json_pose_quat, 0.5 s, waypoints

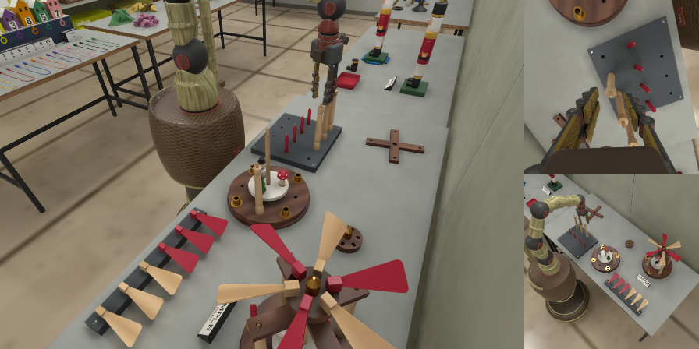R 511 97 228, 0 0 -100, -94 34 0, 44. Base. Camera 814 -846 726, -38 65 -66, 87 48 -3
{"arm": {"position": [0.511, 0.097, 0.228], "rotation": [0.001, -0.576, 0.817, 0.001], "gripper": 0.044}, "base": [0.000, 0.000, 0.000]}

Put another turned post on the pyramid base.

{"arm": {"position": [0.513, 0.097, 0.083], "rotation": [0.002, -0.576, 0.817, 0.002]}}
